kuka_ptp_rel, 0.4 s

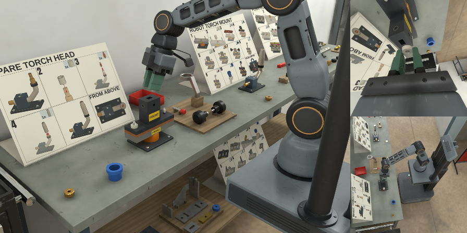R joints -14 14 101 21 57 106, 494 169 202, 8 33 -94, -98 22 -1, 21. Torso joints 482. Base. Camera -273 878 616, 61 -65 -45, -73 -69 1

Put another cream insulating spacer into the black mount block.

PTP_REL {A1 8.33, A2 3.23, A3 2.01, A4 2.26, A5 1.63, A6 -20.02}
GRIP(0.0)
